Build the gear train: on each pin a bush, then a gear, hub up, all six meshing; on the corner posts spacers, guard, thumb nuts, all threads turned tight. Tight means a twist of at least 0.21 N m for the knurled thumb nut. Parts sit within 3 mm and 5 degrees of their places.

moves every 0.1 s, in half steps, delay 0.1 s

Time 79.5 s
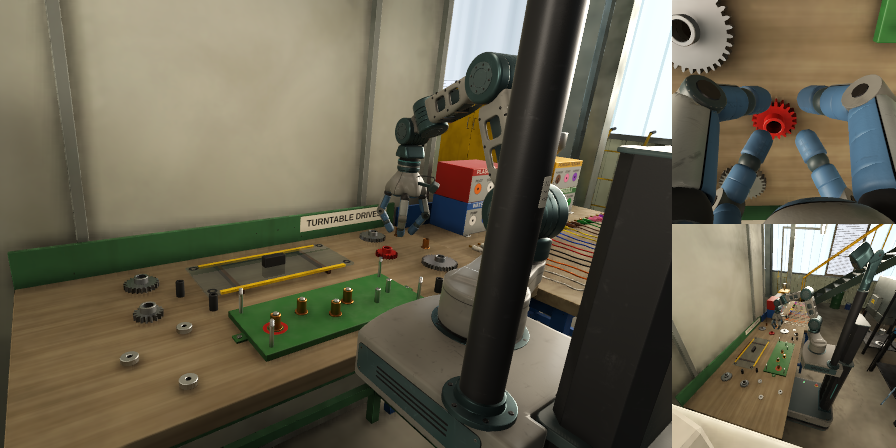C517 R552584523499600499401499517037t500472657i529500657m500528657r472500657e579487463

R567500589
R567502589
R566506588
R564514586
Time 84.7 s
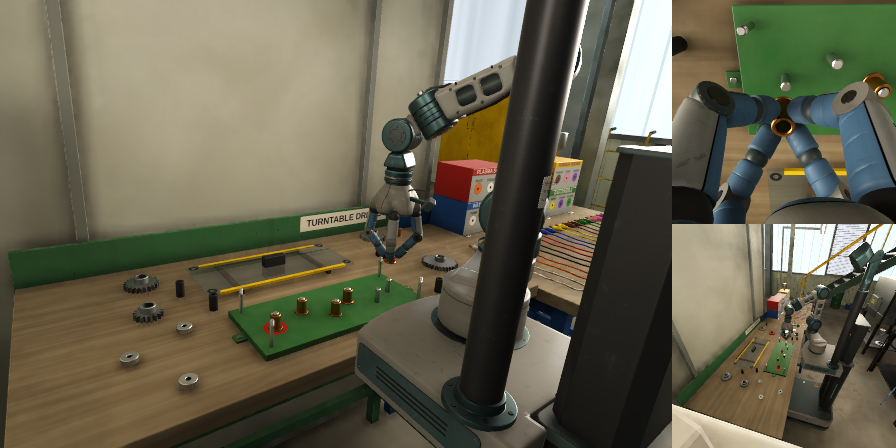C517 R536582467500600501401500517014t500482655i517500655m500516655r483500655e590480437

R467498435
R480500459
R489500480
hold
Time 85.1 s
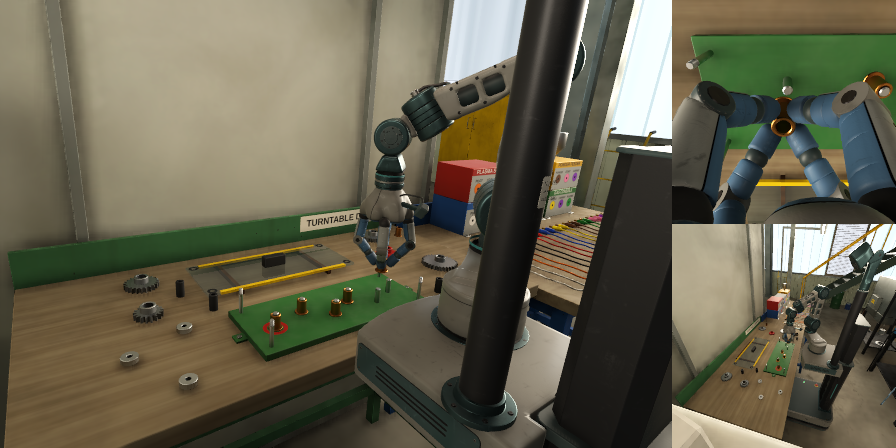C517 R530582455501600501401500517014t500482655i517500655m500516655r483500655e590480439

hold
hold
R499510502
R499522502e481498496
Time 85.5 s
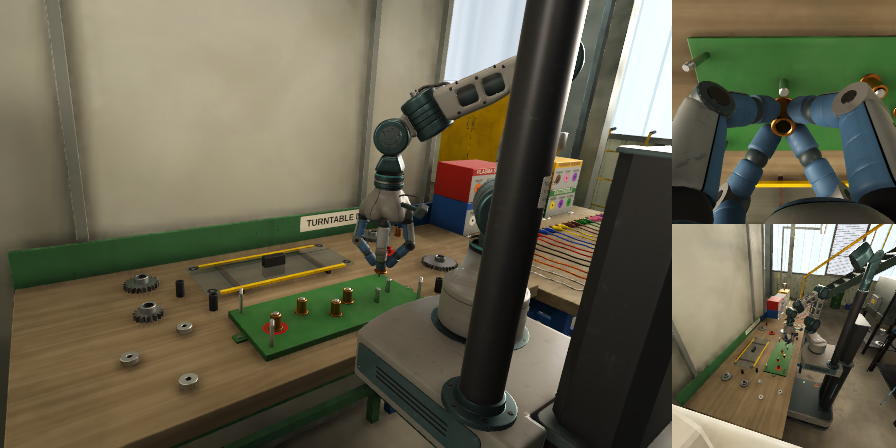C517 R530582455500600500401500517014t500482655i517500655m500516655r483500655e590480439

R499538502497500500500e471498497
R499546502e466502500
R499540502e472504502
R499532502e479504502
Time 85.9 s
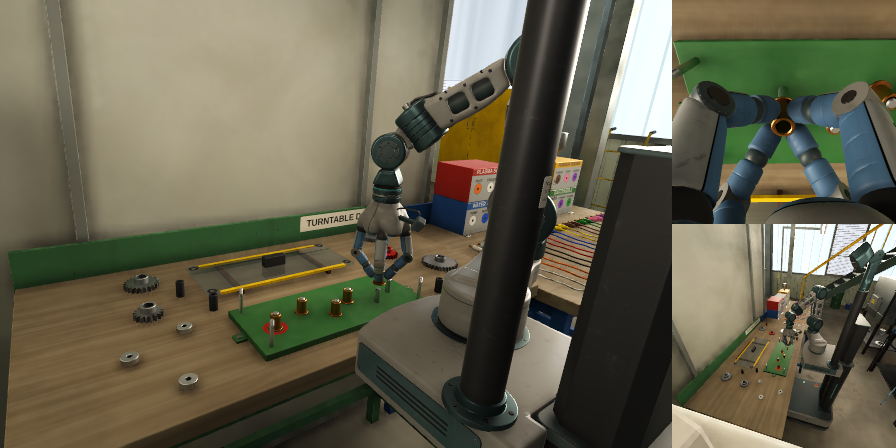C517 R530590455500600499401501517014t500482655i517500655m500516655r483500655e584480439

R501532498
R500538500
R500536500
R500528500
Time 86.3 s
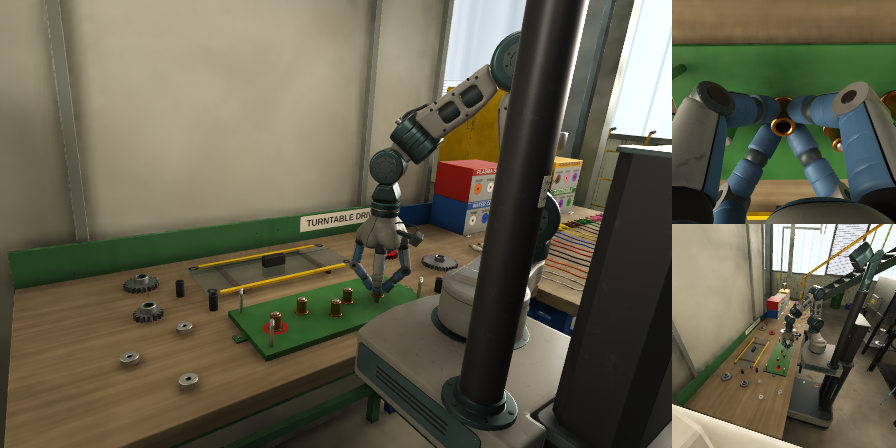C517 R530597455500600499401501517014t500482655i517500655m500516655r483500655e579481440

R500516500
hold
hold
hold
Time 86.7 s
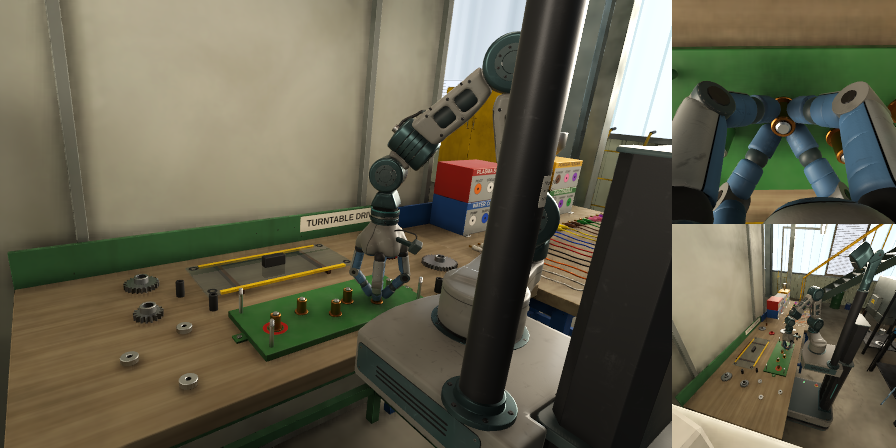C517 R530600455500600499401500517014t500482655i517500655m500516655r483500655e576482441

R500500500500498500500t500504498i491500496m500492495r509500496
Rt500501500i497500499m500497499r503500499
R500498500t500499500i501500500m500501500r499500500
R500496500t500497500i503500500m500503500r497500500
R500484500
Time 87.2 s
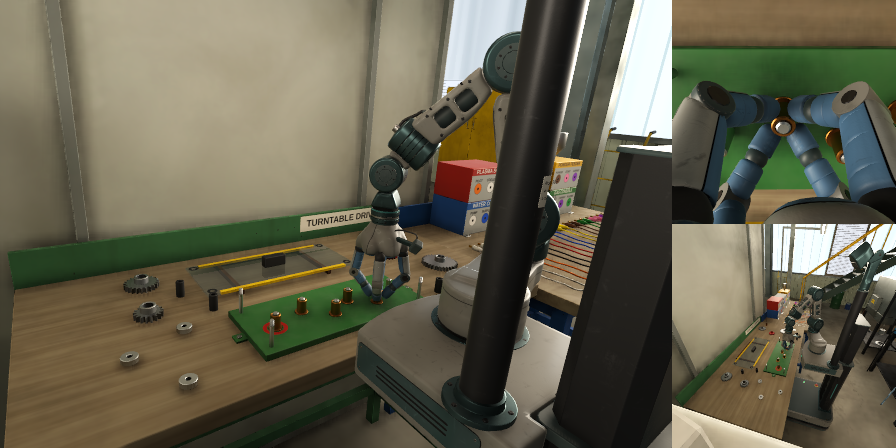C517 R530600455500600499401500516016t500482655i518500655m500517655r482500655e576482441

R500466503
R502440511i502500500m500503500r498500500
R506422523501502498500t500497502i503500502m500505502r496500502
R514434556503502500500t500496502i504500502m500505502r495500502
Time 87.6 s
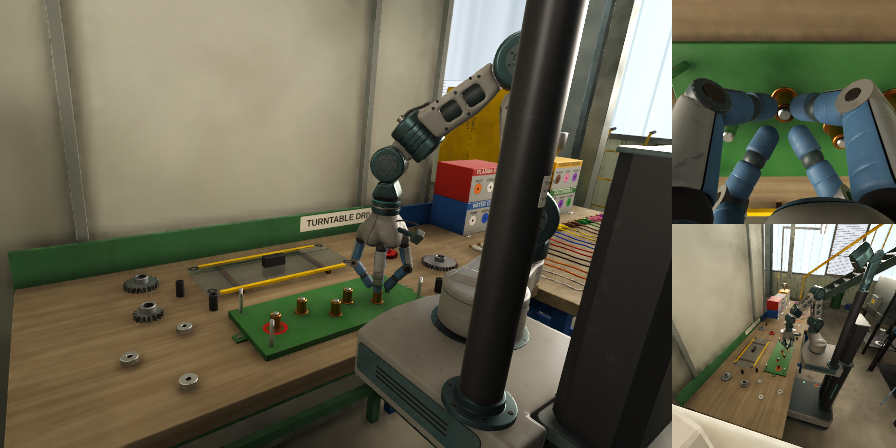C517 R530593456500600499401500516021t500479655i520500655m500519655r480500655e582481440

R520458590503500500500t500493502i507500502m500507502r493500502
R525482610m500506501
R527494614503500500500
R530500614
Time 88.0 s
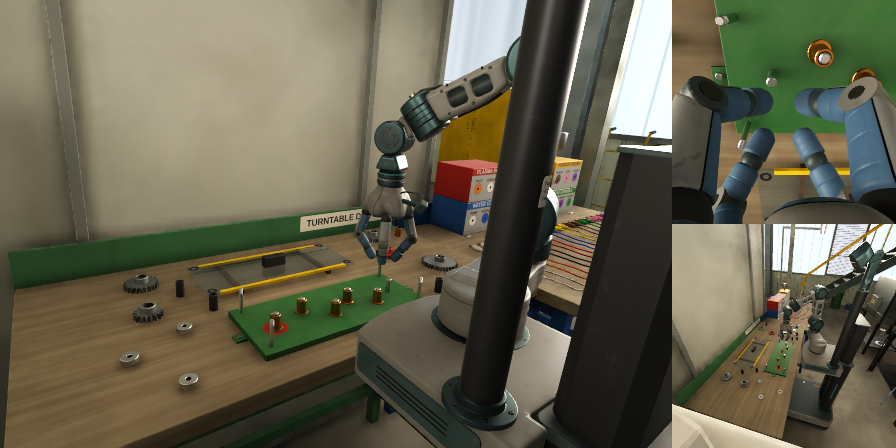C517 R533583472500600500401500517034t500473657i526500657m500526657r474500657e586480440

R530502614506500499500r499500500
R527502614
R527502614
R527502614
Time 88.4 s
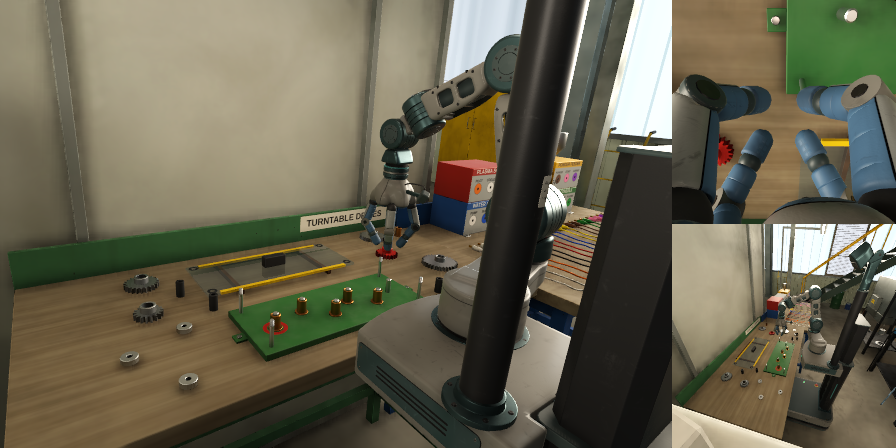C517 R539583495500600502401500516037t500472657i528500657m500528657r472500657e581482448

R527502614504500501500
R526502613e488530562
R526500613506500499500e488534565
R527502614
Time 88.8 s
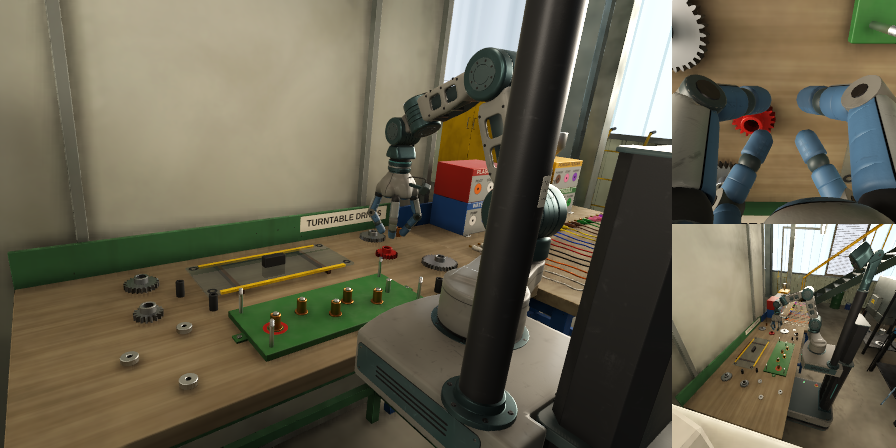C517 R545583519500600503401499516037t500472657i528500657m500528657r472500657e577487461

R527502614504500501500
R527502614504500501500
R527502614
R524502615506502499500
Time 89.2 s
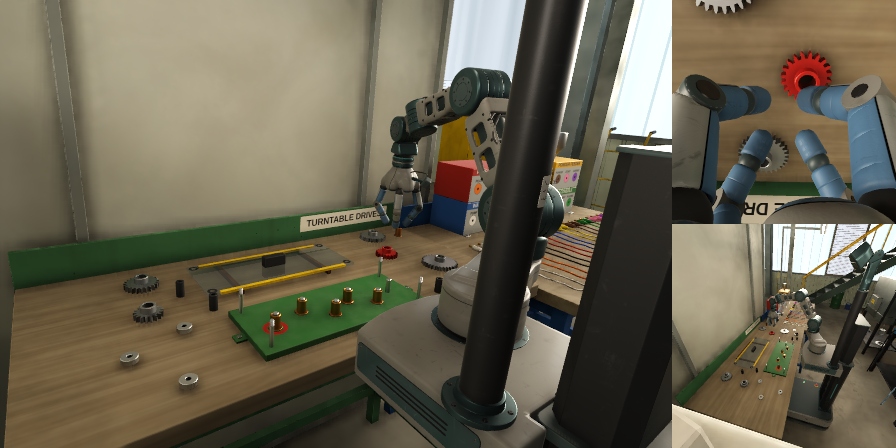C517 R550583543500600504401499516037t500472657i528500657m500528657r472500657e575494476

R524504615
R526506613506500499500
R524514612
R521530603504500501500
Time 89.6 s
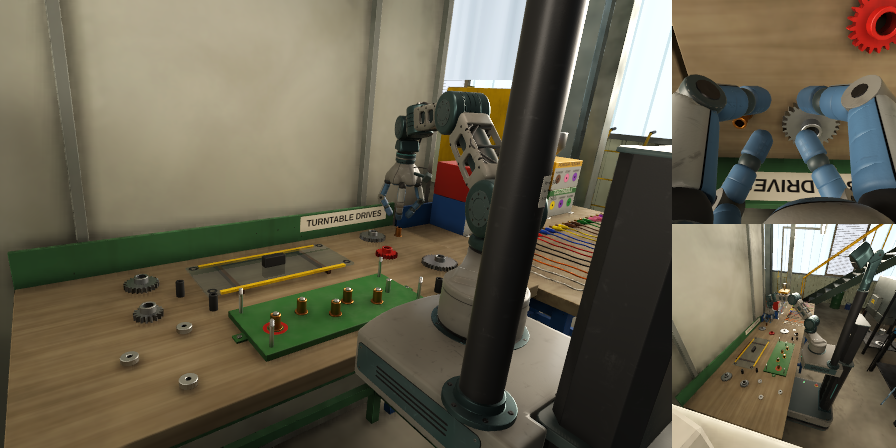C517 R556584566500600506401499517037t500472657i528500657m500528657r472500657e571507493

R517546588504500501500
R510548556
R502540526
R499522509
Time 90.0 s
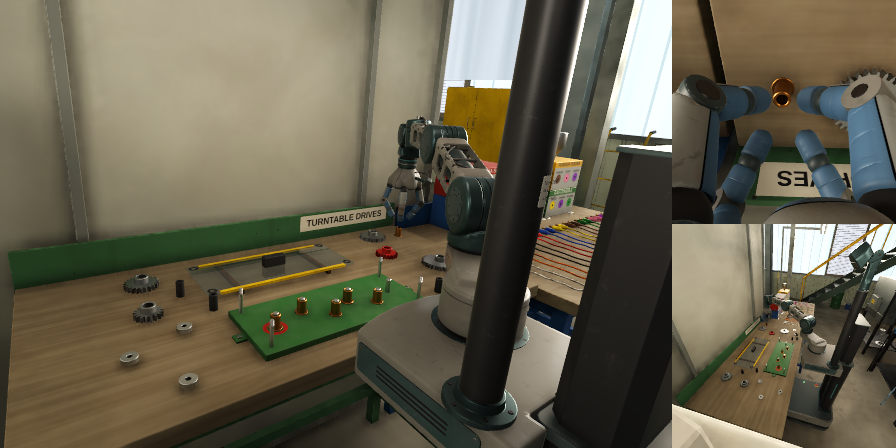C517 R560591583499600507401498517037t500472657i528500657m500528657r472500657e568526507

R499508504503500500500
hold
hold
hold
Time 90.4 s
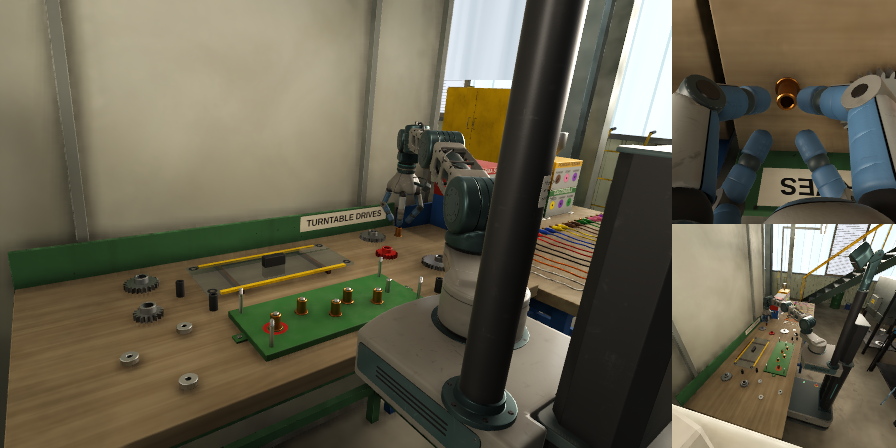C517 R560594584500600508401498516037t500472657i528500657m500528657r472500657e567527507

hold
hold
R497500500
hold
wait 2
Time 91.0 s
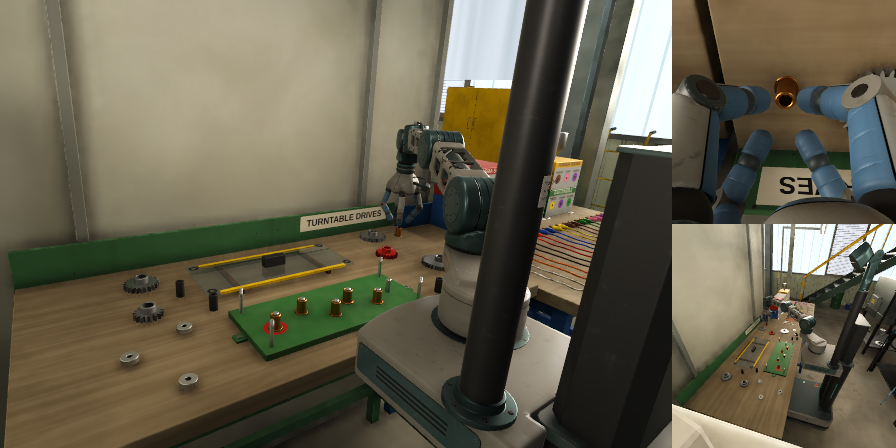C517 R560594585500600509401498516037t500472657i528500657m500528657r472500657e567527507

R501510498t500504500i495500500m500496500r504500500
R502520497
R502532497t500504500r504500500
R502538497t500503500i497500500m500496500r504500500
R501536498t500503499i495500498m500496498r504500498e508512496
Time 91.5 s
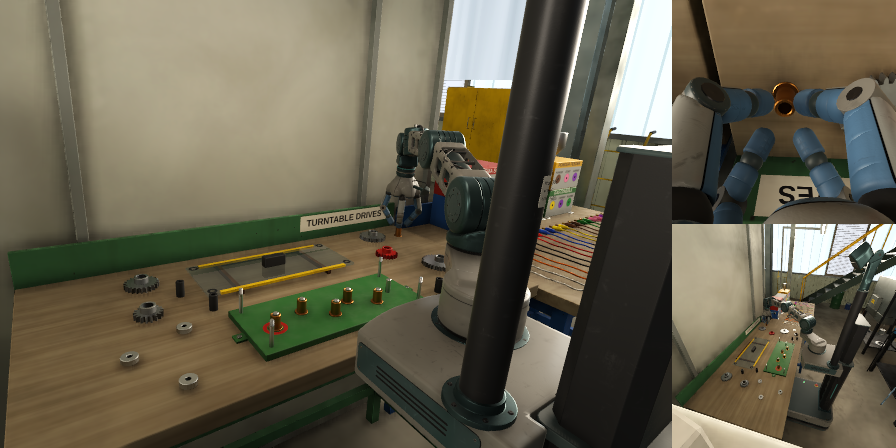C517 R560598584500600509401498516030t500476657i524500657m500525657r475500657e567528507

R500526500t500502500i499500500m500498500r502500500
R500512500t500504499i494500498m500495498r506500498
Rt500500501i501500501m500500501r500500501
Rt500503499i495500498m500496498r505500498
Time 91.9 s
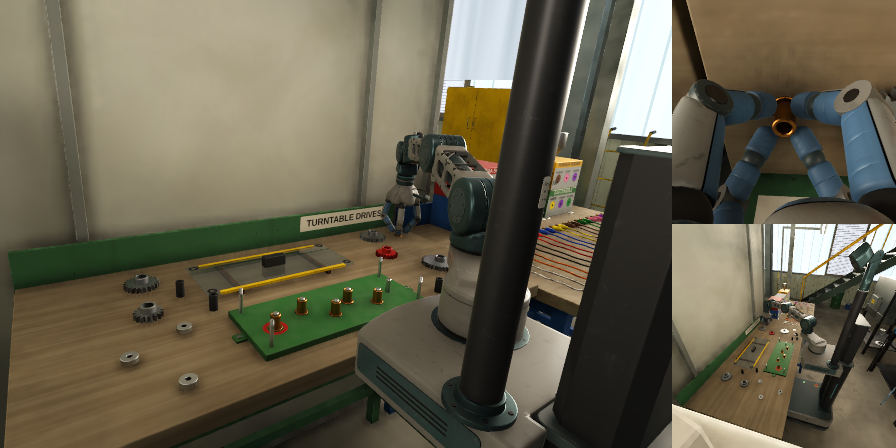C517 R560604584500600508401498517024t500479657i521500657m500522656r479500656e568530507

Rt500503501i498500502m500499502r501500502
Ri497500501m500498501r502500501
Rt500503501i501500502r502500502
Rt500499500i503500500m500496500r504500500
Rr501500500
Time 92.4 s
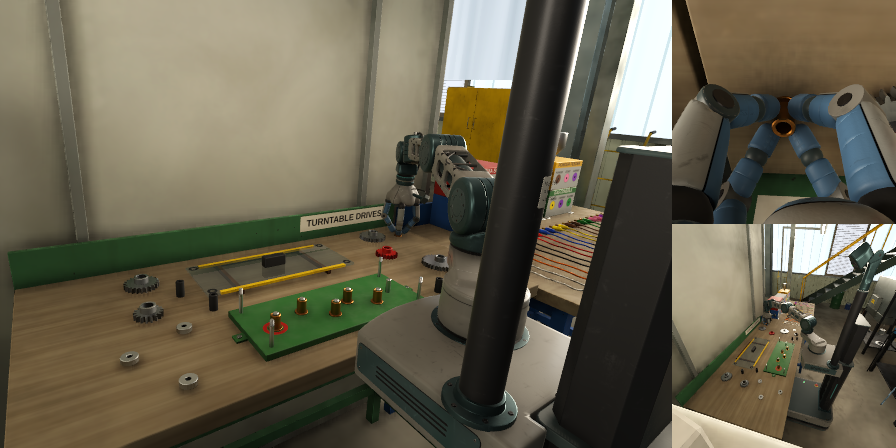C517 R560603584500600509401498517018t500482658i518500658m500519657r481500658e568530507

Rt500504498i494500497m500496498r505500497
Rt500510496i486500494m500491495r510500494
Rt500511496i484500494m500490495r512500494
Ri487500494m500489494
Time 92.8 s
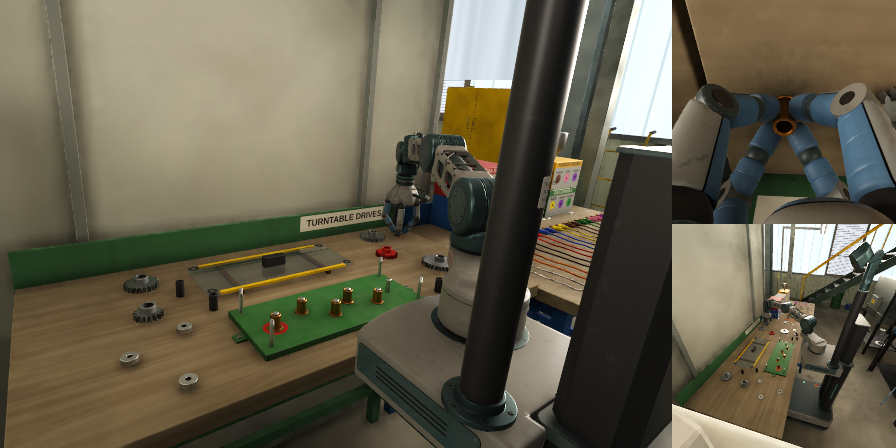C517 R560604584500600509401498517016t500483657i518500657m500517657r484500657e568530507

hold
Ri487500494
Rm500490495
hold
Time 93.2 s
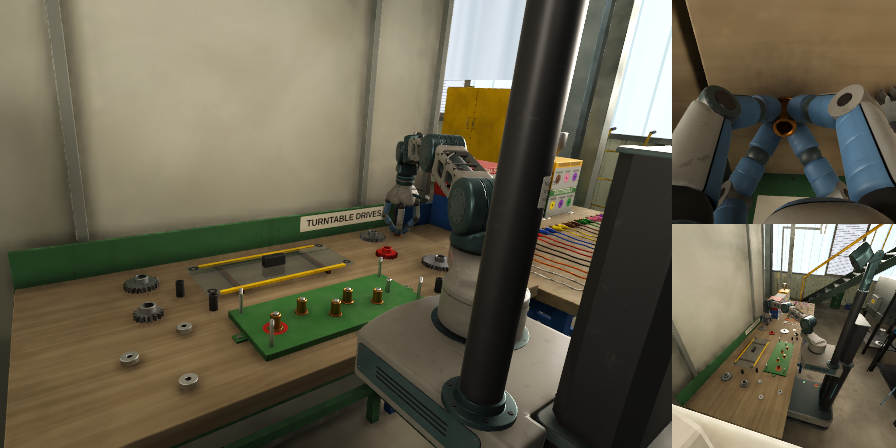C517 R560604584500600509401498517015t500483657i517500657m500517656r484500657e568530507

hold
R500486500
R501468498
R499440494
R498418486
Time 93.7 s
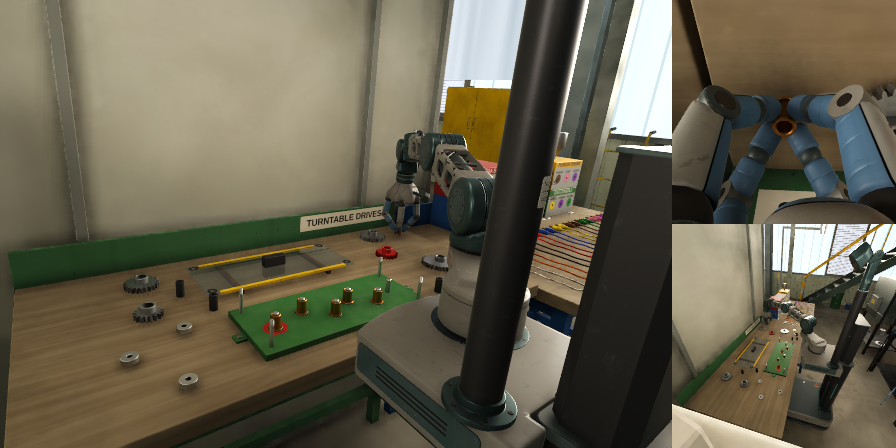C517 R560601584500600509401498516015t500483657i517500657m500517656r484500657e568528507

R490416459t500510495i485499492m500488494r512499494
R486432426498502499500t500511494i483499491m500486493r514499493
R483458402t500512494i481499490m500485492r516499492e524408421
R480480393i482499490r516499492
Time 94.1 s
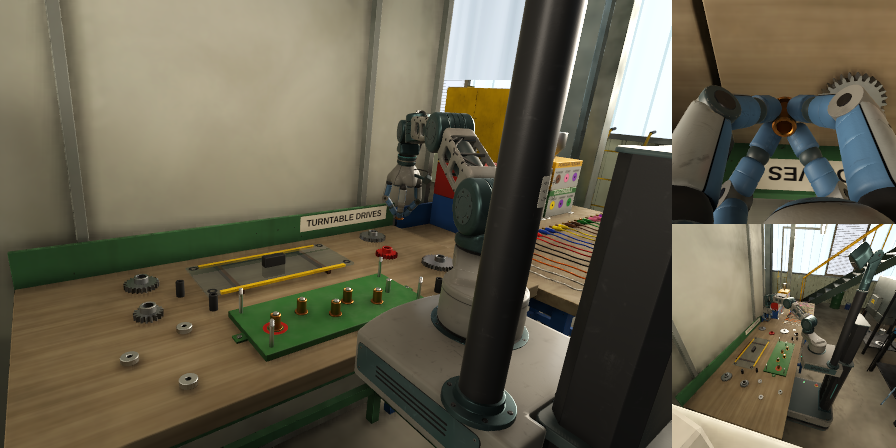C517 R558585576500600509401499517014t500484657i517500657m500517656r484500657e570514499

R478494389496500499500i481499490r515499492
R477498386i481499490r515499492
R476500388
R478498389
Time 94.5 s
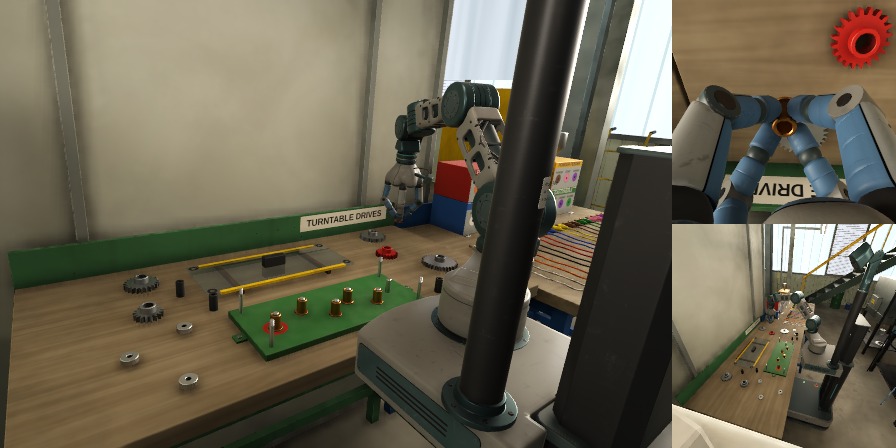C517 R554583553501600508402499517014t500484657i517500657m500517656r484500657e574498482

R478498389
R475498390496500499500
R475498390
R477498391
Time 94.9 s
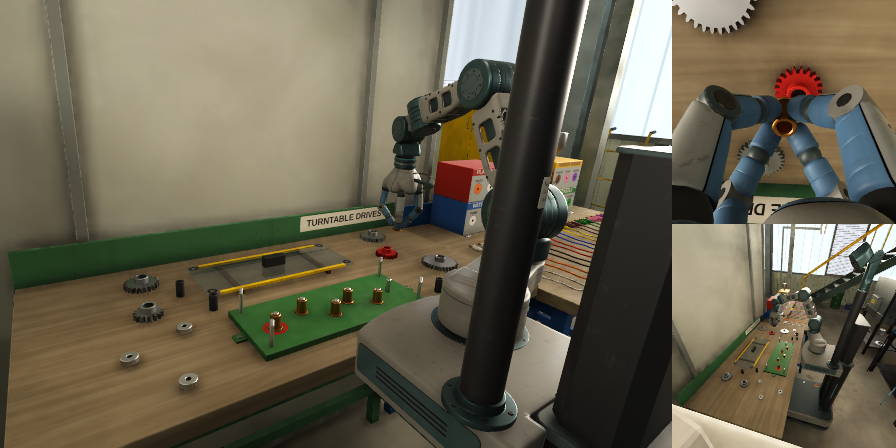C517 R550582530501600507402500517014t500484657i517500657m500517656r484500657e577489465

R478498389i481499490r515499492
R476498388497500498500i481499490r515499492
R475500390i481499490r515499492
R477500391496500499500i481499490r515499492
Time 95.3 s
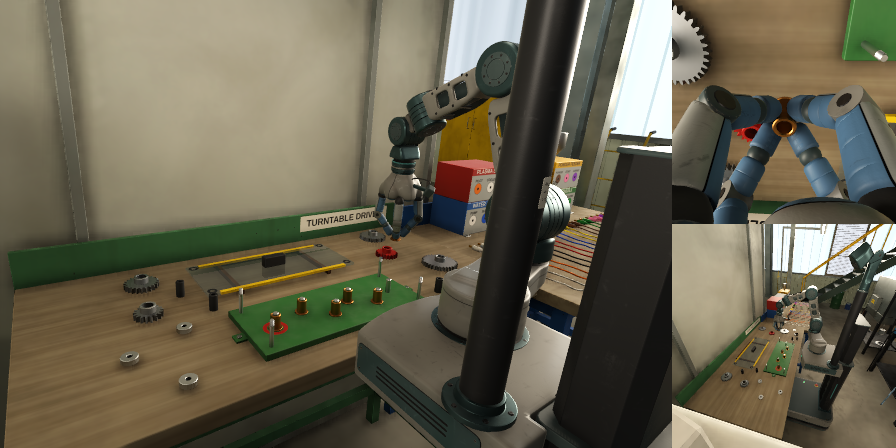C517 R545582507502600507402501517014t500484657i517500657m500517656r484500657e581483451

R477498391i481499490r515499492
R477496391i481499490r515498492
R476498395i481499490r515498492
R477498403496498499500i481499489r515498492
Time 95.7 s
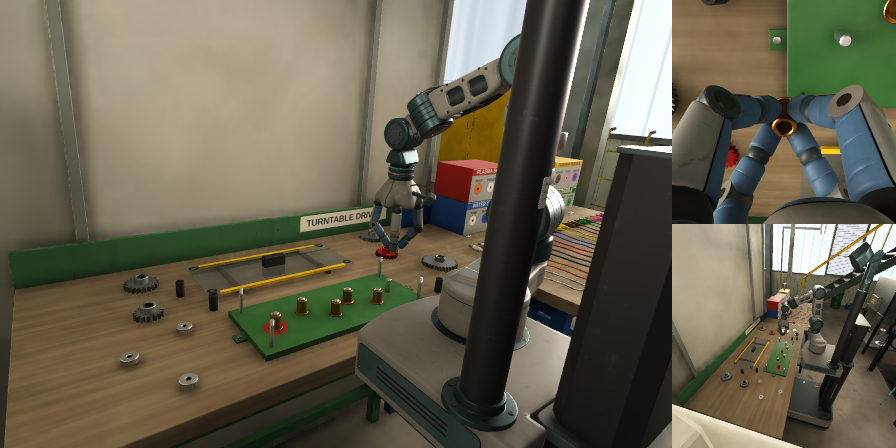C517 R541582484502600506402501518014t500484657i517500657m500517656r484500657e587481440

R483498430i481499489r515498492
R488500455i481499489r515498492
R493500478i481499489r515498492
Rt500508496i486498493m499490495r509498495
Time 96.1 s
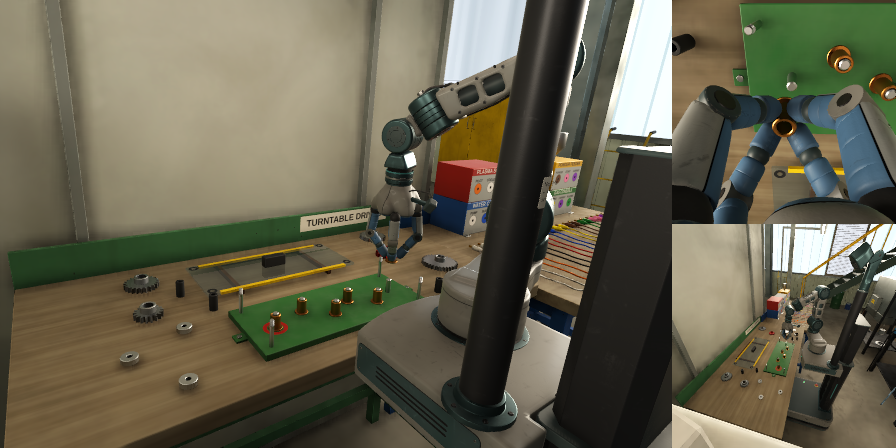C517 R538582469502600505401501517014t500484657i517500657m500517656r484500657e591480437

Ri486498493r509498495
Ri486498493r509498495
Ri486498493m499490495r510498495
R500506500i486498493m499490495r510498495
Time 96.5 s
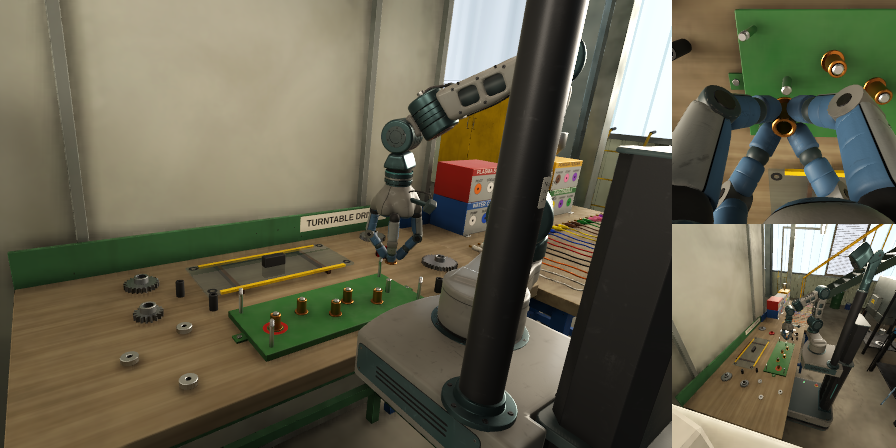C517 R537582468502600504401502517015t500483657i517500657m500517656r484500657e591480437

R500516500i486498493m499490495r510498495
R500530500i486498493m499490495r510498496
R500542500i486498493m499490495r510498496
R500544500t500509496i485498492m499489495r511498495
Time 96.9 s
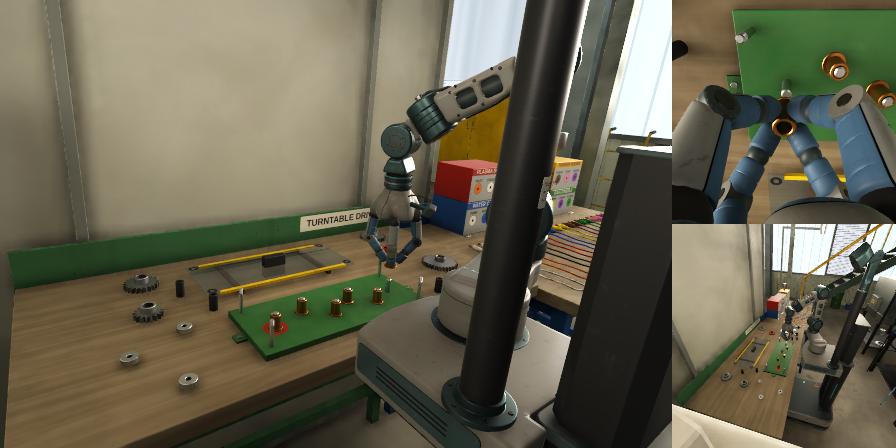C517 R537585468502600504401502517015t500483657i517500657m500517657r484500657e589480438

R500536500499500502500t500510495i483498491m499487494r513498494e477506506
R500532500t500511495i482498490m499486493r515498493
R501534498t500512494i481498489m499485492r515498492
R497536500500500500500i481498489m499485492r515498492
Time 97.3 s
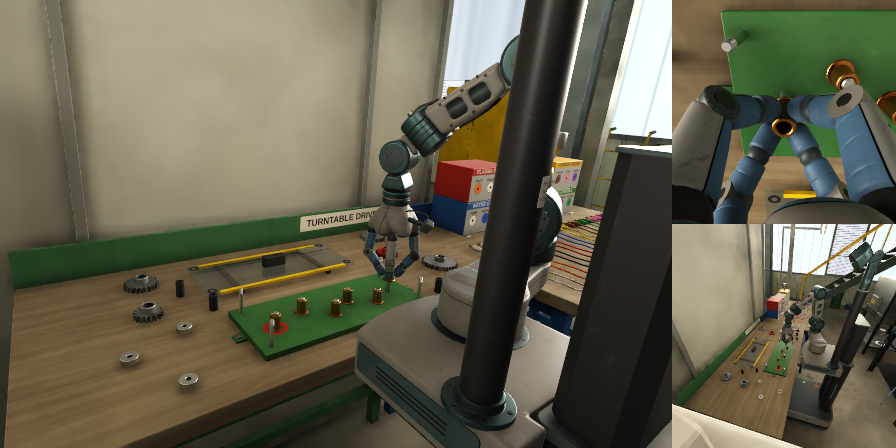C517 R537593468502600503401501517014t500484657i517500657m500517657r484500657e584481440

R500534500i481498489m499485492r515498492
R501522498i481498489m499485492r515498492
R500510500t500508496i486498493m499491495r510498495
Ri486498493m499491495r510498495
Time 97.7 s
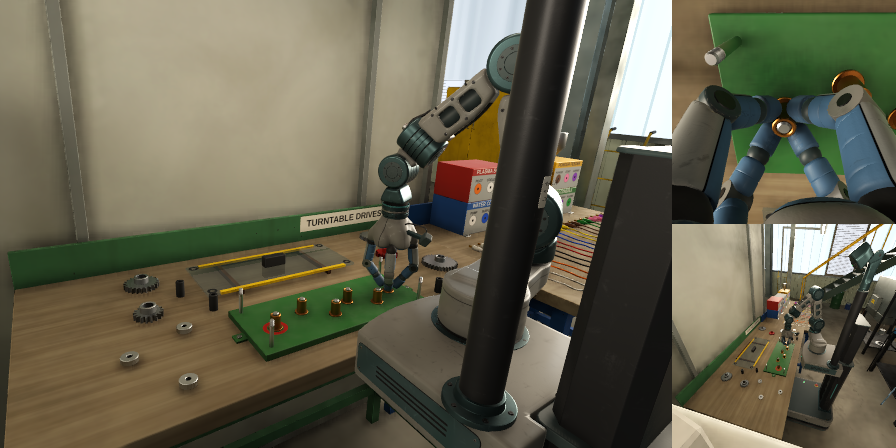C517 R537600468502600503401502517014t500484657i517500657m500517657r484500657e579482442

R500500500i486498493m499491495r510498495
Ri486498493m499490496r510498495
Rt500506497i489499495m499493497r508498496
Rt500502499i496499498m500498499r503499499
Rt500499500i501500500m500501500r499500500
R500498500t500497500i503500500m500503500r497500500
R500496500t500495500i505500500m500505500r495500500
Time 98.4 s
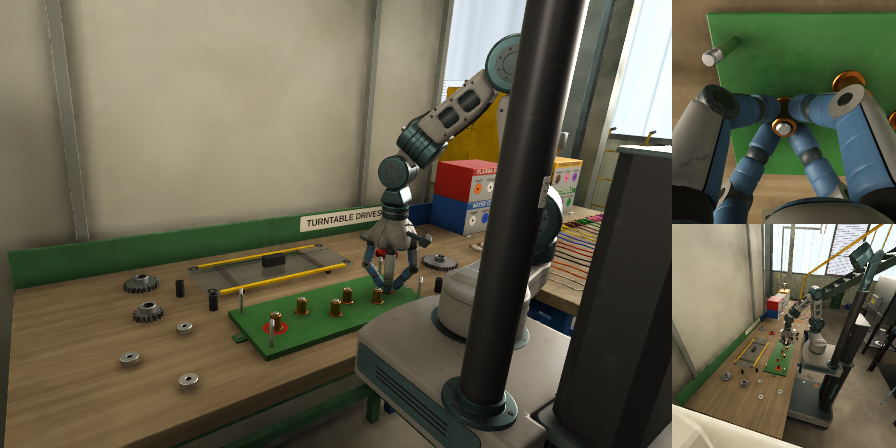C517 R537600468502600503401501517017t500482657i518500657m500519657r483500657e579482442

R500486500t500491500i508500500m500509500r491500500
R499470502t500493500i506500500m500506500r493500500
R500444507t500496500
R502424518t500495500i506500500m500505501r494500500
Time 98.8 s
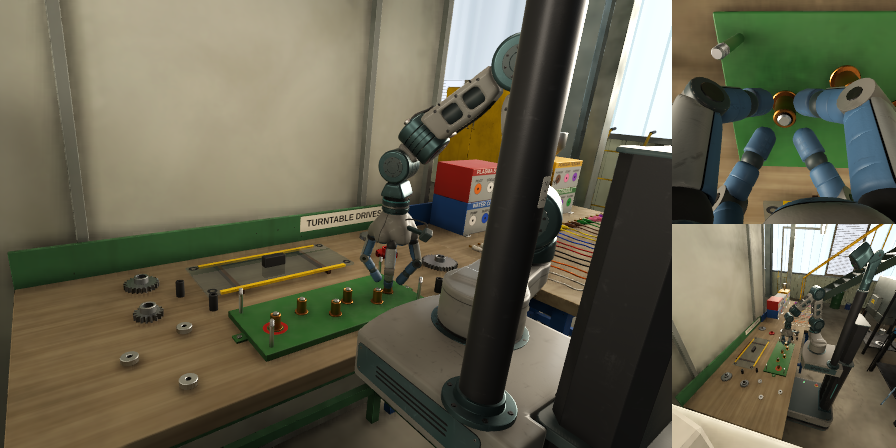C517 R537596468502600503401501517033t500474657i525500657m500526657r475500657e581482441

R506432551t500493500i508500500m500508501r492500500
R511456586497502500500
R513480607
R514492612
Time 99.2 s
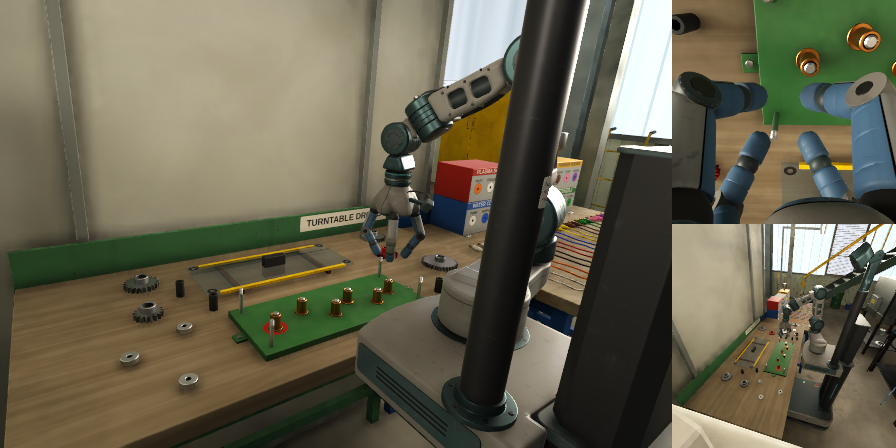C517 R539584481501600502402501517046t500467657i532500658m500533658r468500657e586481440

R513498610500500500500
R512500611
R514502612e478528563
R514502612500500500500e479532568
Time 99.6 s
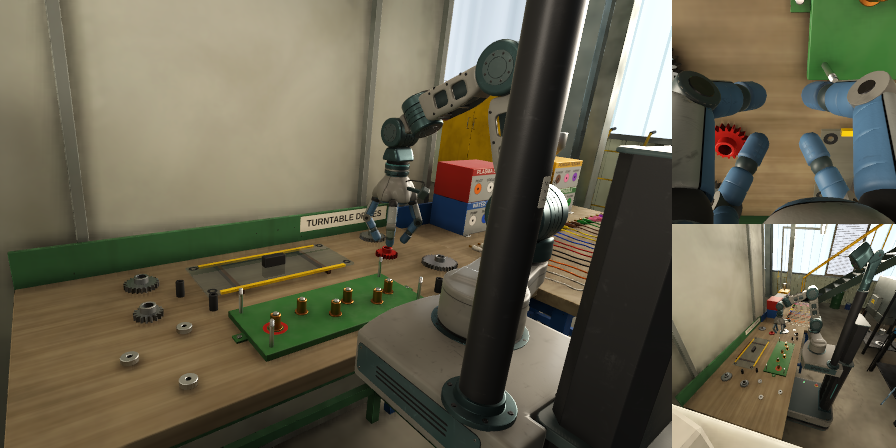C517 R541583504501600501402501517048t500467657i533500658m500534658r467500657e580483451

R515506611
R511514610
R510530597502500501500
R510542580
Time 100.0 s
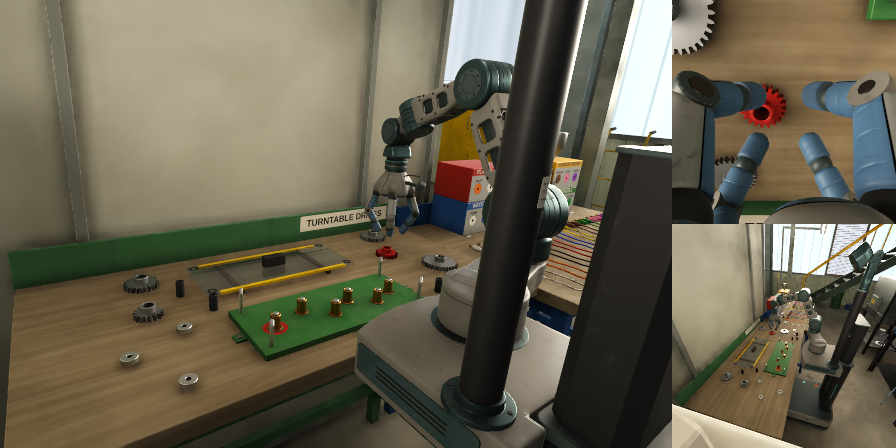C517 R544585526501600500401501517048t500467657i533500658m500534658r467500657e575490466

R506544551502500501500
R501538523
R499520504
hold
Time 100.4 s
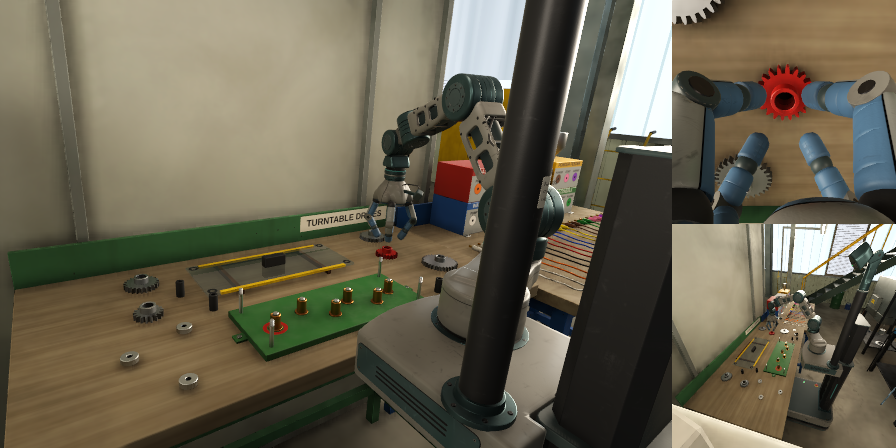C517 R545593535500600500401500517048t500467657i533500658m500534658r467500657e572496476

hold
R500500500
hold
R500508500t500505500i495500500m500494500r505500500
R498518499
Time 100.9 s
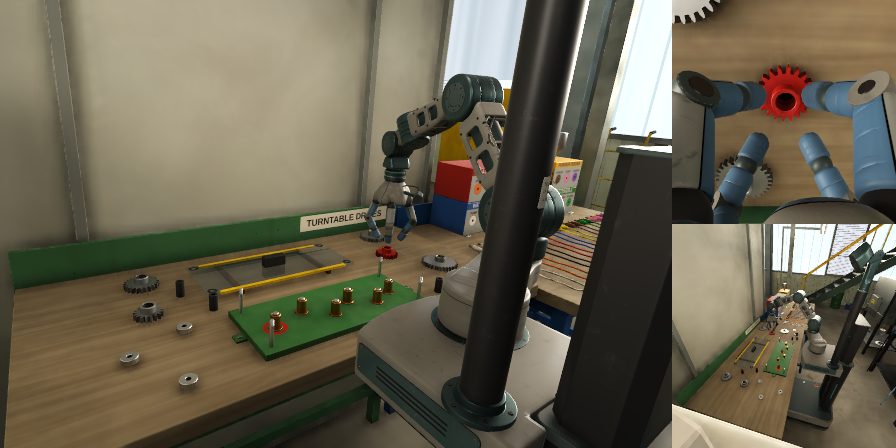C517 R545593535500600500401500517048t500467657i533500658m500534658r467500657e572496476

R498530499t500505500i495500500m500494500
R497540500t500502499i496500499m500495498r504500499
R498542499499500502500t500509497i486500495m500486494r513500495
R498534499t500503499i495500498m500494498r505500498
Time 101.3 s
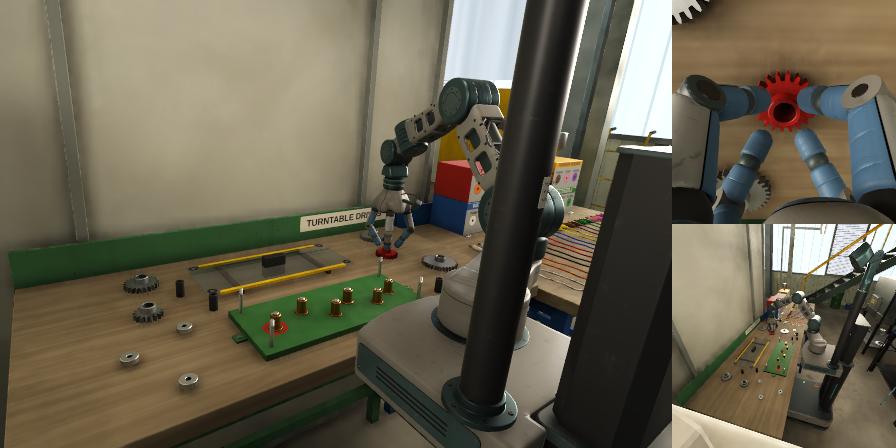C517 R545600535500600500401500517035t500472657i528500657m500527657r472500657e571498478

R500522500t500507498i489500496m500488496r511500496
Rt500496502i505500503m500507503r495500503
Rt500496502i506500503m500507503r495500503
Rt500499500i499500500m500500501r500500501
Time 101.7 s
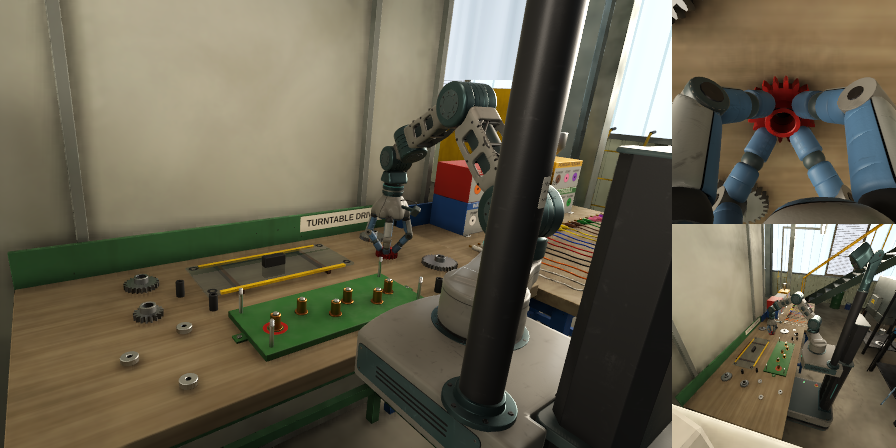C517 R544603535500600500401500517027t500476656i523500656m500523656r476500656e570500480

Rt500510495i484500492m500482492r516500492
Rt500520490i470500483m500469482r529500483
Rt500522489i468500480m500466479r532500480
Rm500471482
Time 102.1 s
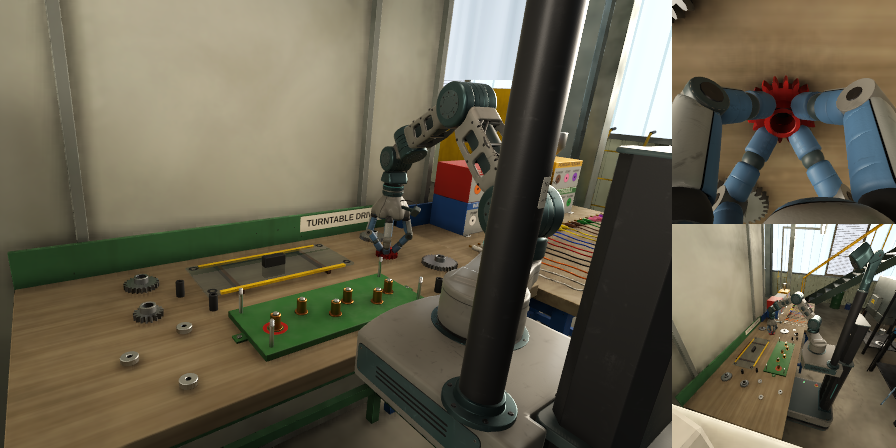C517 R544604535500600500401500517023t500478655i521500655m500519655r478500655e570500480

Ri470500481
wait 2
R500488500
R500470500
R498438499
R494414488
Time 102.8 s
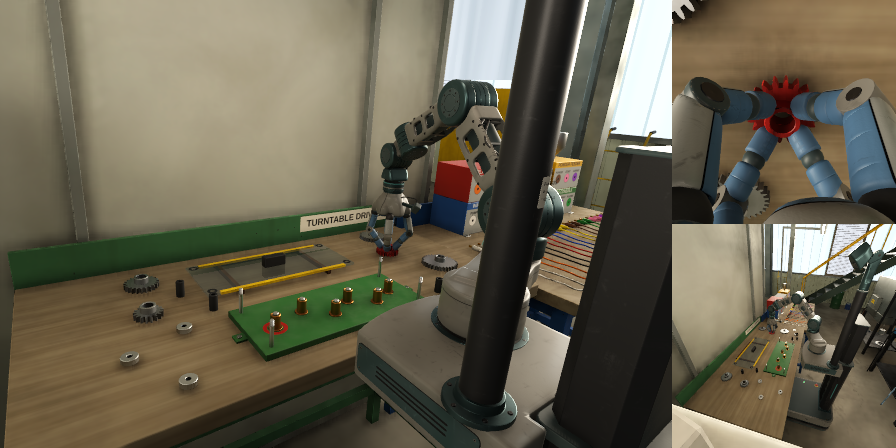C517 R545600535500600500401500517023t500478655i521500655m500519655r479500655e571499479

R478414462500502500500i470499481r530499482
R460432435
R449460416500502500500e501472442
R443482406t500520489i470499481r530499481
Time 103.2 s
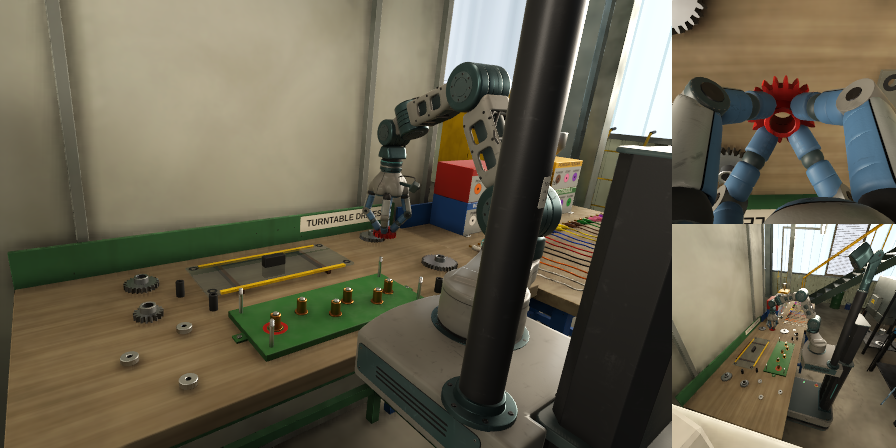C517 R539584526500600500402499518023t500478655i521500655m500519655r479500655e572491470

R444494402498504499500i470499481r530499481
R440498401i470499481r530499481
R439500403i470498481r530498481
R441498403499502502500i470498481r530498481
